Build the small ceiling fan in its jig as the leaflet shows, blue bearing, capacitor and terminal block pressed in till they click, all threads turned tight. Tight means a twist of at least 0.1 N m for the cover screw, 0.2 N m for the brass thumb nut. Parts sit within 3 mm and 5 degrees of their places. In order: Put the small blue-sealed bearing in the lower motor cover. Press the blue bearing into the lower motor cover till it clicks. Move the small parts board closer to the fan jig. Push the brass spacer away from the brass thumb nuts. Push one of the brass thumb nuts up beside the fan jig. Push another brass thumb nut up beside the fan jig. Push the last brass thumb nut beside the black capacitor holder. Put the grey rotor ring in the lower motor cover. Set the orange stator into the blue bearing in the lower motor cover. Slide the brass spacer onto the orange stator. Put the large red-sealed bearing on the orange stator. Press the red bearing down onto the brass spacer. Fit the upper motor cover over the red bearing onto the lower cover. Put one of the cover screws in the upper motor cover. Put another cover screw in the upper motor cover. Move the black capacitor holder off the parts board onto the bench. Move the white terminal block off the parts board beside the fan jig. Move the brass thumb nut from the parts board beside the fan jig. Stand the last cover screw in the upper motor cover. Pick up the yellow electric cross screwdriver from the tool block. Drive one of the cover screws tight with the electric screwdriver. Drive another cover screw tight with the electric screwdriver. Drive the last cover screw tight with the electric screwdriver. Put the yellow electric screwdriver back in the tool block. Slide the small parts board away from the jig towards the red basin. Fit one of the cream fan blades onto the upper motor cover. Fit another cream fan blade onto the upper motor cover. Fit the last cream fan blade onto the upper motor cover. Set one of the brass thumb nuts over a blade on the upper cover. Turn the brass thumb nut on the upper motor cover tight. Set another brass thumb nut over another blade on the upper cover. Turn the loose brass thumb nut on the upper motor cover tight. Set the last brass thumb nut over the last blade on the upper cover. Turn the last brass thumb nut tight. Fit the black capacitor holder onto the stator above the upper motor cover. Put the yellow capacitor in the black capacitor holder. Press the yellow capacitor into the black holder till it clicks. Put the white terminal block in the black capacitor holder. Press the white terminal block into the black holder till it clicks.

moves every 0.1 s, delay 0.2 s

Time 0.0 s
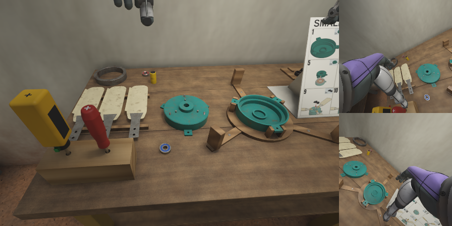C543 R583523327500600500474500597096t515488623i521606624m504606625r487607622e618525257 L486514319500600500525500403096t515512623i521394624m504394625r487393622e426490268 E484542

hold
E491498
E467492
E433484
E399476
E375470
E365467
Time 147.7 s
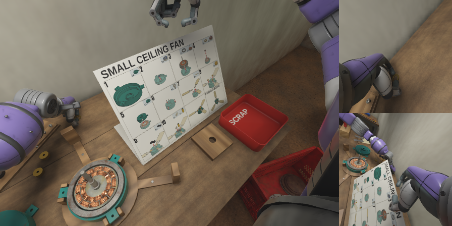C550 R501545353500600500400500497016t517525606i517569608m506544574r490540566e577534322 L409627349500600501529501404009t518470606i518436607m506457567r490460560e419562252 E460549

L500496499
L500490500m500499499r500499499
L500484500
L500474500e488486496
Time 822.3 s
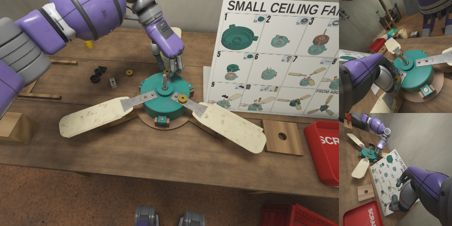C563 R606539287501600500441500581016t517525606i517569608m506544574r490540566e618518201 L495597336500600500422500563017t514469624i524437625m506436625r490457556e428552303 E506561

L499499500500474500500t500501500i500499500m500499500
L499499500500462500500t501502500i500498500m500498500
L500500499500453500500t501502500i500498500m500498500
L500500499500449500500t501503500i500497500m500498500
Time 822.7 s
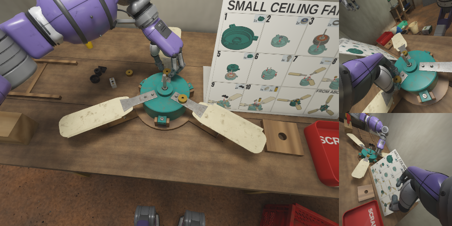C563 R606539286501600500442500581016t517525606i517569608m506544574r490540566e618518201 L495596336500600500408500540021t513470624i525435626m506433625r490457556e422552301 E506561

L500501499500449499500
L500500499500449499500m500500499r500500501
L501500499500450499500t500501500m500501500r500501503
L501499500500457499500t500502500m501500500r500501505
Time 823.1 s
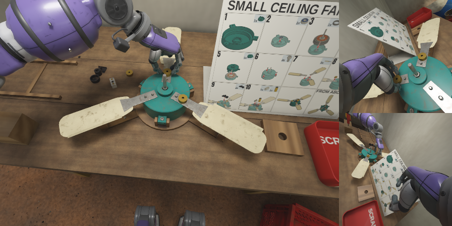C563 R606539286501600500441500581016t517525606i517569608m506544574r490540566e618518201 L494596336499600500405499470027t514473624i525431626m506431625r490457556e409553294 E506561

L501500501500467499500t500502501i499499500r500501505e505505501
L500501501500482500500r500501506
L500501501500496500500i499500500r500501505
Lt501500500m500499500
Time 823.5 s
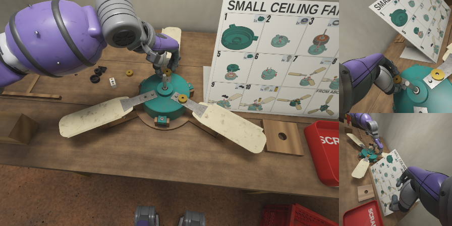C563 R606539286501600500442500581016t517525606i517569608m506544574r490540566e618518201 L495596336501600500434500424029t514475624i524431626m506432625r490459561e407556293 E506561

hold
hold
Lr500500501
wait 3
L500499499501498501500
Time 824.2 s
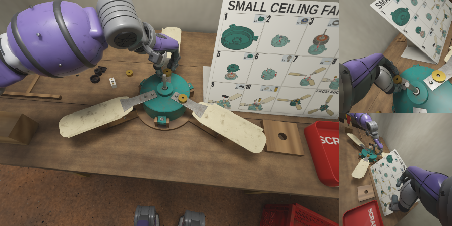C563 R606539286501600500441500581016t517525606i517569608m506544574r490540566e618518201 L495596336501600500435500424030t515475624i523431626m507431625r490460566e408556293 E506561

L501499499501496501500t500497500i500504500m500502500
L501499500500493500500t500495500i500506500m500504500
L501500500500491500500i500506500m500504500
L500501500500495500500t500496500i500502500m500504500
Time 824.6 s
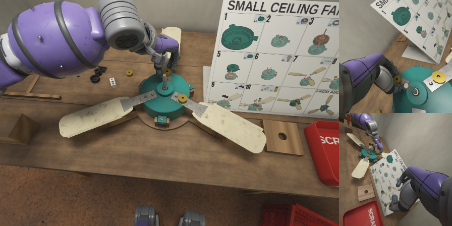C563 R606539286501600500442500581016t517525606i517569608m506544574r490540566e618518201 L495596336500600501437500422027t515474624i523433626m507432625r490459566e408556293 E506561

L500501500500503500500t500496500m500504500
L499501500500516500500t501495499i500505499m500502500r500500499
L499501500500527500500t501490497i499508498m500504498r500500497
L499501500500538500500t501487495i499509497m499505497
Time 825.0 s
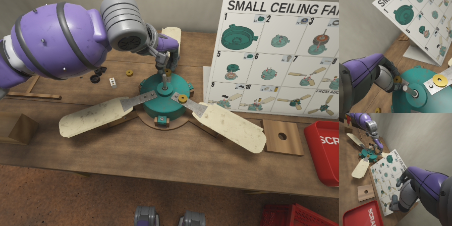C563 R606539286501600500441500581016t517525606i517569608m506544574r490540566e618518201 L495596336500600500439500421020t515470625i524435626m507435625r490459566e409556293 E506561

L500501500499545500500t500485495i498510497m499507497r500500497e498484505
L500501500499549500500t501484494i498511496r500500497
L500500500500549500500t501483494i498512496m500507497
L500500501500550500500r500500497
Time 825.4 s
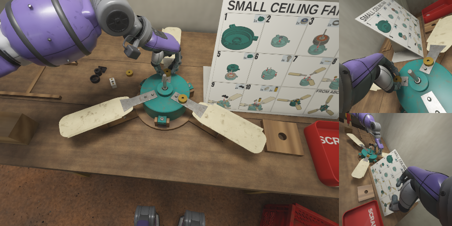C563 R606539287501600500442500581016t517525606i517569608m506544574r490540566e618518201 L495597336499600500406500466018t516469624i524436626m506436624r490459563e407552294 E506561

L500500501500553500500
L500500500500548500500t501484495r500499497
L500500500500539500500i498511497
L500499500500525500500t501492498i499505499m500503499r500500499
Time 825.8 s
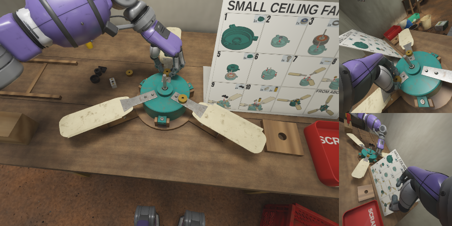C563 R606539286501600500442500581016t517525606i517569608m506544574r490540566e618518201 L495597336500600500407500537017t515469623i524437625m506436624r490459559e417551299 E506561

L500499500500509500500t501500500i500499500m500499500r500501502
L500499500501492500500t500501500r500501502e491497498
L500499499501478500500t500501500i500498500m500498500
L499499499500465500500t500501500i500498500m500498500
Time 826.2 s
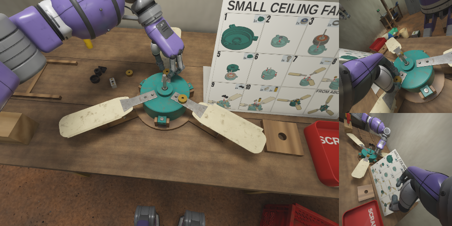C563 R606539286501600500441500581016t517525606i517569608m506544574r490540566e618518201 L495596336500600500420500560020t515470624i524435626m506435624r490459559e427550303 E506561

L499501500500454500500t500502500i500497500m500497500
L500501500500450500500m500498500
L500500499500449499500
L501500498500450499500t500502500i500498500r500500503e481508486
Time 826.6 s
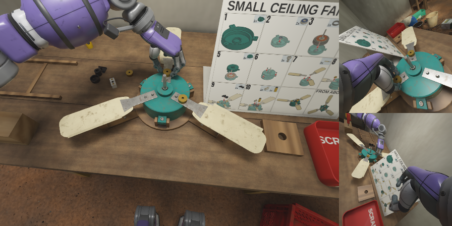C563 R606539287501600500441500581016t517525606i517569608m506544574r490540566e618518201 L495597336499600501401499511025t515472624i524433626m506432624r490460560e415551299 E506561

L501500499500448499500t500502500r500500504e493520487
L501500500501451499500t500496501i500506500m501503501r500500506
L500499501501457499500t500496501i500506500r500500504
L500500501500470500500t500496500i500507499m500504500
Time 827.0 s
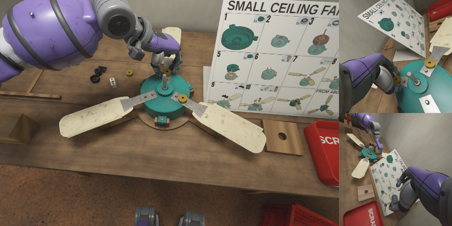C563 R606539287501600500442500581016t517525606i517569608m506544574r490540566e618518201 L495597336500600500418500443028t515474624i524431626m506432624r490460563e407555293 E506561

L500501501500487500500i499502499m500501499
L500501500500505501500t501492497i499505498m500503498r500500498
L499501500500520501500t502484495i498507498m500506498r500500497
L499501500500532501500t502481493i498510497m499508497
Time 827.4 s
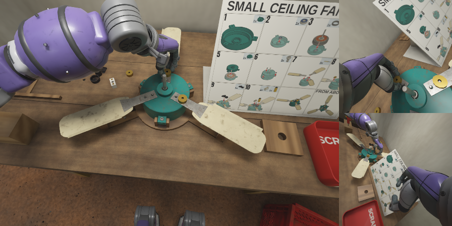C563 R606540287501600500441500581016t517525606i517569608m506544574r490540566e618518201 L495597336500600501442501419021t514471624i524436625m506434625r490460566e410559292 E506561

L499500500499543500500t501482494r500500497
L499500501499549500500i499511497r500500497
L500501501500551500500t501484495
L500501501500551500500r500500497
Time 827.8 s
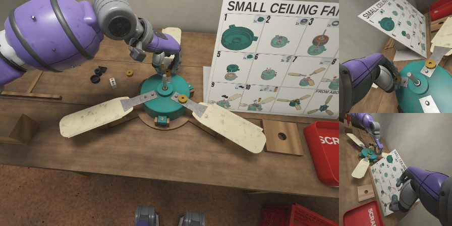C563 R606540287501600500442500581016t517525606i517569608m506544574r490540566e618518201 L495597336499600500410499457017t515468623i523435625m505435624r490460562e407556293 E506561

L500500501499553500500
L500500501499552500500
L501500500500545500500r500499498
L501500500500533500500t500489497i499507498m500505499
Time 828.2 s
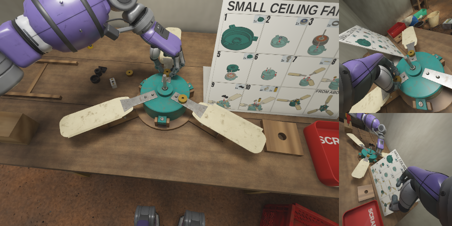C563 R606540287501600500442500581016t517525606i517569608m506544574r490540566e618518201 L495597336499600500404499529017t515468624i524436625m505435624r490460559e416554298 E506561

L501499500t500497500i500501500m500501500r500500501
L500499500501498500500t500500499i500499500m500499500
L500499500501483500500t500500499i500498500m500498500r500501501
L500500500500470500500t500501500i500497500m500497500e472503489
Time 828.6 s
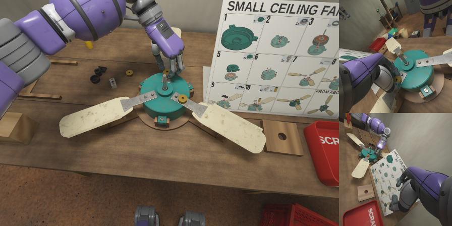C563 R606540287501600500441500581016t517525606i517569608m506544574r490540566e618518201 L495597336500600500421500562019t515470624i524436626m505436625r490459558e428552303 E506561

L500501499500458500500t500502500i500497500m500497500
L499501499500450500500t501502500i500497500
L499500499501449499500t501502500m500500499
L500500499501449499500t500502500i500498500m501500500r500500503e477506484
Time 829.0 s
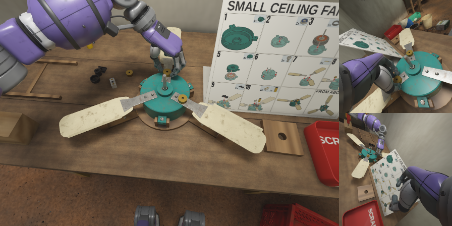C563 R606539287501600500441500581016t517525606i517569608m506544574r490540566e618518201 L495597336499600500402499518024t515472624i525433626m505432625r490460559e417553299 E506561

L501500499500449499500t500502501i499499500r500500505e488512487
L501499499500449499500t500499501i499504500m501500501r500500507
L500499500500455499500t500496501i499506500m500503501
L501500501500465499500t500495500i500506500m500504501
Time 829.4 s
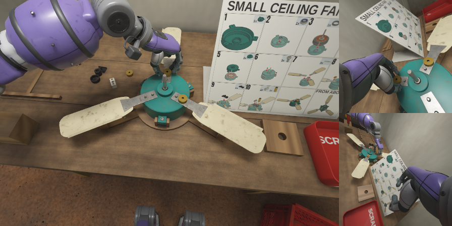C563 R606539287501600500442500581016t517525606i517569608m506544574r490540566e618518201 L495597336499600500415500448028t515474624i524431626m506432625r490460563e408556292 E506561

L500501501500482500500t500495500i500501500m500505500
L500501500500498501500t500497499i500502499m500501499
L499501500500514501500t501489497i499505498m500503498r500500498
L499501500500527500500t502483494i499509497m499507497r500500497
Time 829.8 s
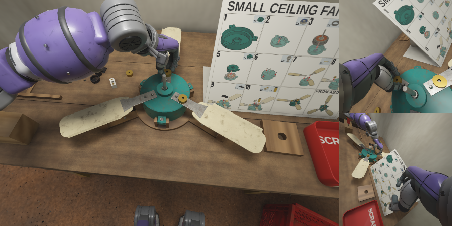C563 R606540287501600500441500581016t517525606i517569608m506544574r490540566e618518201 L495596336500600500442500419021t515470625i524435626m506435626r490460566e410560292 E506561

L499501501500540500500t501487496i499507498m500506498
L499501501500547500500t501485495i499509497m500507497r500500497
L500500501499550500500t501484494i498510497m500507497r500500497
L500500501499551500500t501483494i498511497m500508497
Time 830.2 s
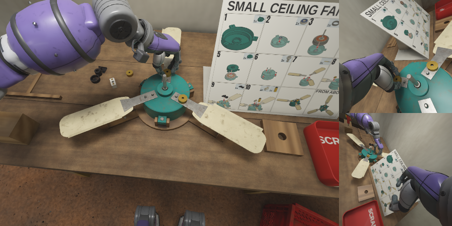C563 R606539287501600500441500581016t517525606i517569608m506544574r490540566e618518201 L495597336499600501413500451018t516468624i524436625m506435625r490460563e408557292 E506561

L500500501500552500500r500500497
L500500500500553500500
L501500500500547500500r500499497
L501500500500538500500
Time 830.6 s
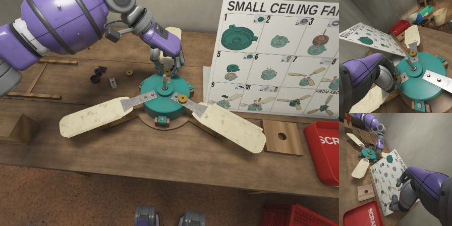C563 R606539287501600500442500581016t517525606i517569608m506544574r490540566e618518201 L495597336499600501402499521018t516468624i524436625m506435625r490460560e414555297 E506561

L501500500500524500500
L500500499t500483494r500499498
hold
hold
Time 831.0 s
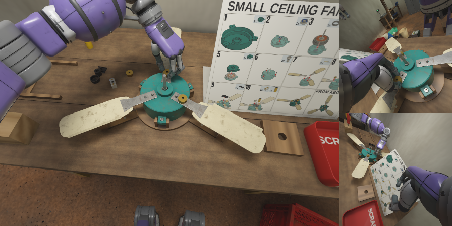C563 R606540287501600500442500581016t517525606i517569608m506544574r490540566e618518201 L495597336500600500422500563017t517468624i524436625m506436625r490459557e428553303 E506561

L500500500500498500500t499485495i499508497m500505498r500499500
L500500500500494500500t500494498i500503499m500502499
L500500499501485500500t500501500i500499500m500499500r500500501
L500500499501474500500m500499500r500501500e475502491
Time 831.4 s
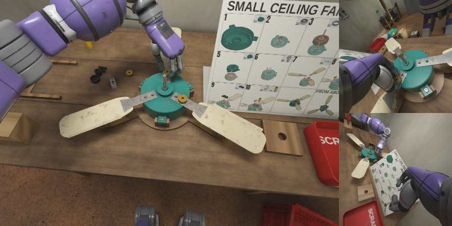C563 R606540287501600500441500581016t517525606i517569608m506544574r490540566e618518201 L495597336500600500421500562018t516469624i524436625m506436625r490458556e428553303 E506561

L499499500500462500500t501501500i500498500m500498500
L499500500500454500500t501501500i500497500m500498500
L500501499500450499500t501503500i500497500m500497500
L500500499500449499500i499497500m500497500
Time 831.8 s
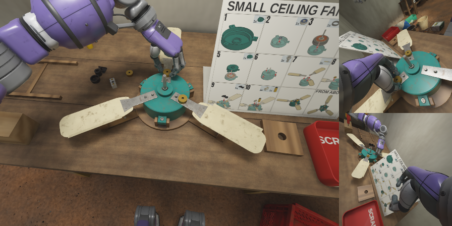C563 R606540287501600500441500581016t517525606i517569608m506544574r490540566e618518201 L495597336499600500403499524022t516471624i524434625m506434625r490458556e419554299 E506561

L500500499500449499500t499503500i500498500m500499500r500501503
L501500500500450499500i500499500r500501505
L501500500501457499500r500500507
L501499500501466499500t499501500m500499500r500501506
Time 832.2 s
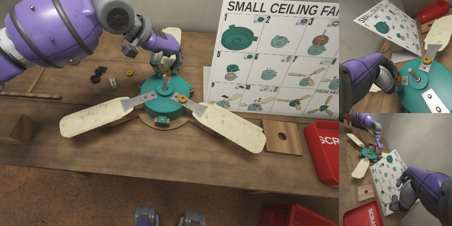C563 R606540287501600500442500581016t517525606i517569608m506544574r490540566e618518201 L495597336499600500411499454028t516474624i524431625m506431625r490459558e408555293 E506561

L500500500r500501505
L500501501500496500500
hold
hold
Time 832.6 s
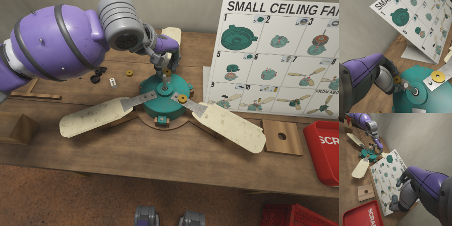C563 R606540287501600500442500581016t517525606i517569608m506544574r490540566e618518201 L495597336500600501435501424029t515475624i524431625m506430625r490460565e408558292 E506561

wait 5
L499500500499499500500t500496500i500505500m500505500
L499500500499498500500m500510500
L499500500500500500500t500496500i500505500m500504500
L500500500500505500500t500497500i500501500m500499500
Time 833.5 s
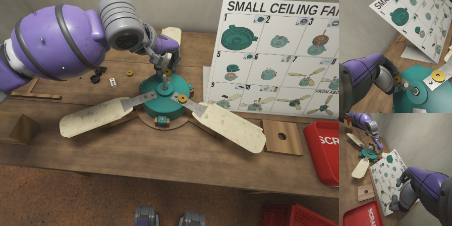C563 R606540287501600500441500581016t517525606i517569608m506544574r490540566e618518201 L495597336500600500435500424028t515475624i524432625m506431625r490460566e409558292 E506561

L500501500500511500500t500499501
L500500500500515500500t500491498i499506498m500507498r500499499
L499500500500520500500t501482494i498511497m499512496r500500497
L499500500500525500500e496490503
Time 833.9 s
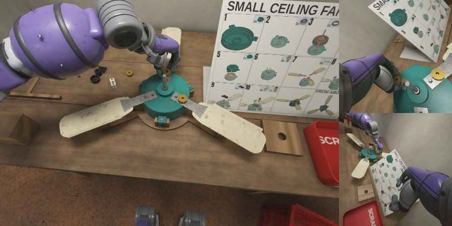C563 R606540287501600500441500581016t517525606i517569608m506544574r490540566e618518201 L495597336500600500430500429022t515471624i524434626m506434625r490460566e408558292 E506561

L499500500500528500500t501481493i498512496m500511496r500500497
L500500500499527500500t500479492i498513496m500511496r500500497
L500500500499527500500t499477491i498515495m500512495r500500497
L500500499500528500500t499474489i498517494m500513494r500500497
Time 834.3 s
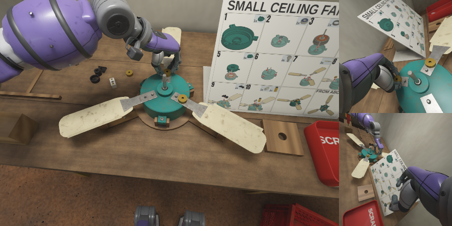C563 R606539286501600500441500581016t517525606i517569608m506544574r490540566e618518201 L495597336500600500410500456017t518468624i523435625m506437625r490460563e407554293 E506561

L500500499500528500500t498477491i498515495m500512495r500499497
L500500499500528500500t497475489i498517494m500513494r500499497
L500500499500528500500
L500499498500528500500t495475489r500499498
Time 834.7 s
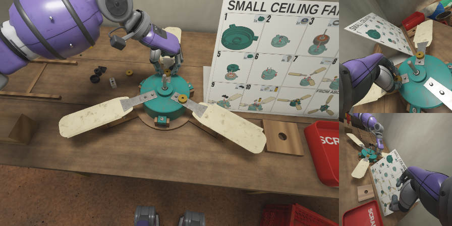C563 R606539286501600500442500581016t517525606i517569608m506544574r490540566e618518201 L495597336500600500400500493016t519468624i524435625m506438625r490460559e411554295 E506561

L500499498500528500500
L500499498500528500500
L500500498500524501500t493476490r500498499
L500500498500519501500e517493508
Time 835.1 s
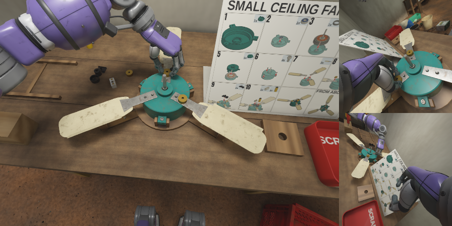C563 R606539286501600500442500581016t517525606i517569608m506544574r490540566e618518201 L495597337501600500405501532016t520467623i524435625m505438625r490458556e418553299 E506561

L499503498499512501500t499480491i498513495
hold
hold
hold
